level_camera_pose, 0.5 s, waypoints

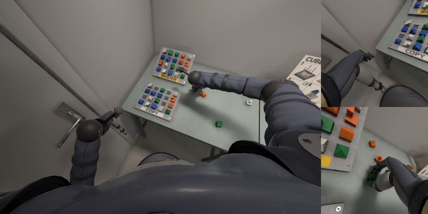R 238 632 489, 0 100 0, 71 0 70, 24, tips 15 28 124, 24 67 125, 6 67 125, -10 40 64, -21 39 58. L -204 560 209, 33 94 1, 52 -17 -84, 96, tips 15 12 123, 21 -106 124, 4 -106 125, -13 -107 122, -28 -104 102. Base. Camera 652, 0 88 48, 100 0 0
R559658372500600500571500570024t500500500i500500500m500500500r500500500l500500500 L449640302533594501552483416096t500500500i500500500m500500500r500500500l500500500 B500500500

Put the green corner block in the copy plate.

R559648372500600500571500570008t502516495i499492498m500492497r500500494l501500496
